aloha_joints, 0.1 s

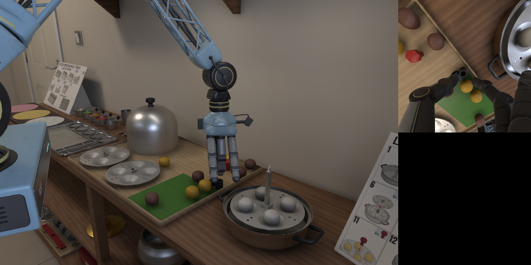R joints -44 45 -31 110 30 37 103, 636 198 906, -2 -8 -100, -30 -95 8, 31, tips 0 -28 176, 30 122 159, 0 26 178, -30 123 159. Torso joints 566. Camera 260 -597 1328, 34 88 -34, 93 -37 -1
[-0.774, 0.779, -0.536, 1.920, 0.527, 0.638, 1.800, 0.20, 0.000, -0.028, 0.176, 0.030, 0.122, 0.159, 0.000, 0.026, 0.178, -0.030, 0.123, 0.159, 0.566]

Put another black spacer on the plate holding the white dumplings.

[-0.795, 0.798, -0.571, 1.912, 0.578, 0.665, 1.933, 0.20, 0.000, -0.028, 0.176, 0.030, 0.125, 0.157, 0.000, 0.026, 0.179, -0.030, 0.125, 0.156, 0.566]
